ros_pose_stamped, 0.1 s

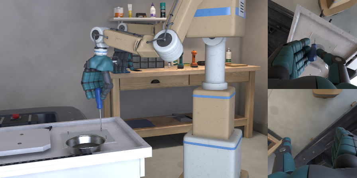R 661 -241 236, 0 0 -100, 0 100 0, 156, tips 0 -96 181, 43 93 184, 14 93 184, -14 93 184, -43 93 184. L 440 396 181, 8 -1 -100, -95 31 -8, 19, tips 0 26 179, 43 -19 184, 14 -19 184, -14 -19 184, -43 -19 184. Camera -327 1503 415, 46 -87 -16, -88 -47 -2
right_pose: {position: {x: 0.6613, y: -0.2415, z: 0.2364}, orientation: {x: 0.000, y: -1.000, z: 0.001, w: 0.001}}
right_gripper: {position: 0.1564}
right_thumb: {thumb_x: 0.0000, thumb_y: -0.0958, thumb_z: 0.1806}
right_index: {index_x: 0.0427, index_y: 0.0929, index_z: 0.1837}
right_middle: {middle_x: 0.0142, middle_y: 0.0929, middle_z: 0.1837}
right_ring: {ring_x: -0.0142, ring_y: 0.0929, ring_z: 0.1837}
right_little: {little_x: -0.0427, little_y: 0.0929, little_z: 0.1837}
left_pose: {position: {x: 0.4396, y: 0.3960, z: 0.1813}, orientation: {x: -0.588, y: 0.808, z: -0.027, w: 0.031}}
left_gripper: {position: 0.0193}
left_thumb: {thumb_x: 0.0000, thumb_y: 0.0265, thumb_z: 0.1785}
left_index: {index_x: 0.0427, index_y: -0.0187, index_z: 0.1836}
left_middle: {middle_x: 0.0142, middle_y: -0.0186, middle_z: 0.1836}
left_ring: {ring_x: -0.0142, ring_y: -0.0188, ring_z: 0.1836}
left_little: {little_x: -0.0427, little_y: -0.0186, little_z: 0.1836}

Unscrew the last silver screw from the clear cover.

right_pose: {position: {x: 0.6616, y: -0.2415, z: 0.2361}, orientation: {x: 0.000, y: -1.000, z: 0.002, w: 0.002}}
left_pose: {position: {x: 0.4379, y: 0.3943, z: 0.1802}, orientation: {x: -0.383, y: 0.923, z: -0.038, w: 0.023}}
left_gripper: {position: 0.0045}
left_thumb: {thumb_x: 0.0000, thumb_y: 0.0056, thumb_z: 0.1712}
left_index: {index_x: 0.0427, index_y: -0.0085, index_z: 0.1800}
left_middle: {middle_x: 0.0142, middle_y: -0.0087, middle_z: 0.1801}
left_ring: {ring_x: -0.0142, ring_y: -0.0088, ring_z: 0.1802}
left_little: {little_x: -0.0427, little_y: -0.0089, little_z: 0.1802}
